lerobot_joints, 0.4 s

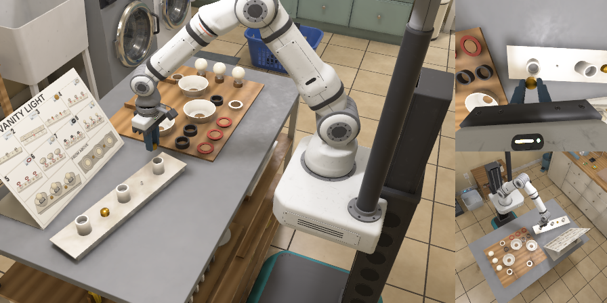R joints -18 32 103 0 46 -158, 565 165 124, -1 0 -100, 7 100 0, 23. Torso joints 552. Base. Camera -62 1081 1015, 29 -71 -64, -92 -40 2
{"j1.pos": -18.2, "j2.pos": 31.9, "j3.pos": 102.9, "j4.pos": -0.1, "j5.pos": 45.5, "j6.pos": -157.6, "grip.pos": 21, "t1.pos": 552.1, "forward.pos": 0.0, "left.pos": 0.0, "turn_left.pos": 0.0}

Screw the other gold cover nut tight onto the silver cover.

{"j1.pos": -25.6, "j2.pos": 37.5, "j3.pos": 97.7, "j4.pos": 0.4, "j5.pos": 45.2, "j6.pos": -164.4, "grip.pos": 11, "t1.pos": 552.1, "forward.pos": 0.1, "left.pos": 0.1, "turn_left.pos": 0.0}
